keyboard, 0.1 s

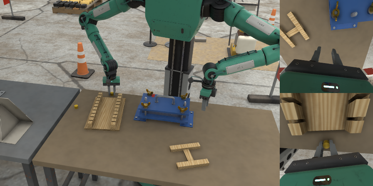R -176 1015 1613, 0 100 -1, -100 0 -7, 22. L 355 847 1228, 1 100 0, 46 0 89, 38. Base. Camera 1879, 1 53 85, 100 -1 0

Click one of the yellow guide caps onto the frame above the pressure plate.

R> r5 x21
